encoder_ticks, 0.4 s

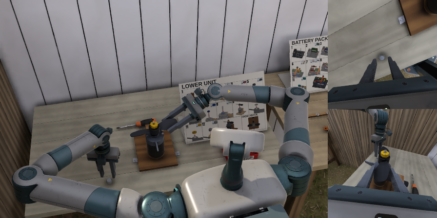R joints 84 36 -89 102 -46 39 -58, 574 62 1034, -12 90 -42, 99 14 0, 54. L joints 103 66 -112 122 -91 78 33, 488 364 904, 0 0 -100, -38 -93 0, 41. Torso joints 684. Camera -557 356 2287, 69 -17 -70, -27 -96 -3
2999,2456,1037,3204,1530,2489,1392,54,3220,2795,771,3440,1013,2938,2428,41,684

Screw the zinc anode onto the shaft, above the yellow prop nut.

2999,2456,1037,3204,1530,2489,1391,54,3215,2796,769,3441,1003,2934,2446,41,684
